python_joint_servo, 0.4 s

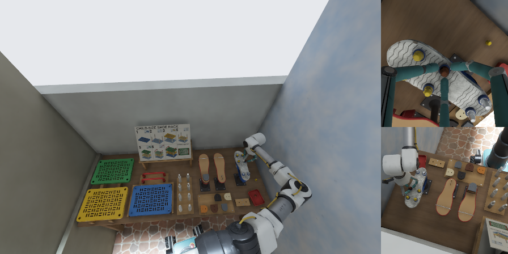R joints 38 74 -48 85 78 -80 -168, 478 -628 950, 0 0 -100, -100 9 0, 24, tips 0 -18 199, 16 9 199, -16 9 200. Torso joints 511. Base. Camera 50 -35 2033, 63 -18 -75, -28 -96 -1
arm.servo_j([0.670, 1.290, -0.842, 1.475, 1.360, -1.401, -2.932])
arm.gripper.move(0.024)
arm.move_thumb(0.000, -0.018, 0.199)
arm.move_index(0.016, 0.009, 0.199)
arm.move_middle(-0.016, 0.009, 0.200)
torso.move(0.511)
base.move(0.000, 0.000, 0.000)

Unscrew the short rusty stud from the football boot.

arm.servo_j([0.674, 1.294, -0.840, 1.479, 1.365, -1.405, -2.290])
arm.gripper.move(0.025)
arm.move_thumb(0.000, -0.019, 0.199)
arm.move_middle(-0.016, 0.010, 0.200)
